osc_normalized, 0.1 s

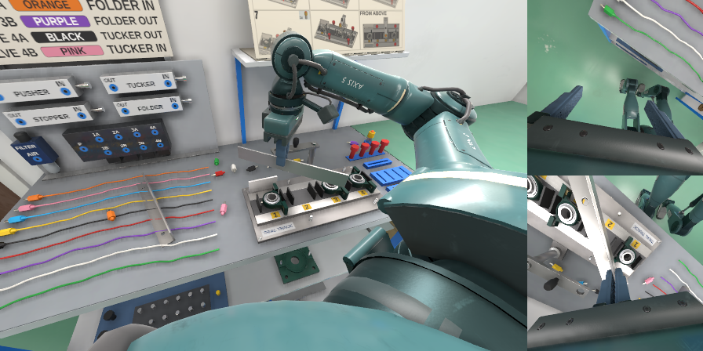R 363 -291 152, 0 0 -100, -51 86 0, 4. L 316 325 188, 0 0 -100, 0 -100 0, 110. Base. Head -35 41. Camera 98 -49 413, 61 -44 -66, -58 -81 0

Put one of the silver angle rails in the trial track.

[-0.051, -0.117, 0.007, 0.004, 0.008, 0.121, 1.00, 0.000, 0.000, 0.000, 0.000, 0.000, 0.000, -1.00, 0.000, 0.000, 0.000, 0.000, 0.000]
